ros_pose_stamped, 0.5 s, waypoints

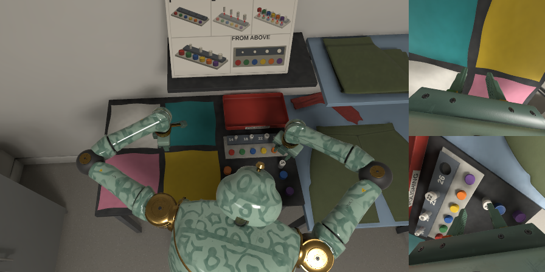R 532 -140 84, 1 0 -100, -45 -89 -1, 48. L 439 356 97, 0 0 -100, -95 -31 0, 43. Base. Camera -35 61 1197, 45 12 -89, 26 -96 0
right_pose: {position: {x: 0.5319, y: -0.1398, z: 0.0839}, orientation: {x: -0.972, y: 0.233, z: -0.006, w: 0.004}}
right_gripper: {position: 0.0481}
left_pose: {position: {x: 0.4387, y: 0.3562, z: 0.0965}, orientation: {x: 0.810, y: -0.587, z: 0.000, w: 0.000}}
left_gripper: {position: 0.0428}
base: {forward: 0.0000, left: 0.0000, turn_left: 0.000}

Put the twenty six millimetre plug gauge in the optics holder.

right_pose: {position: {x: 0.5092, y: -0.1585, z: 0.0765}, orientation: {x: -0.972, y: 0.233, z: -0.002, w: 0.001}}
left_pose: {position: {x: 0.4387, y: 0.3563, z: 0.0966}, orientation: {x: 0.810, y: -0.587, z: 0.000, w: 0.000}}
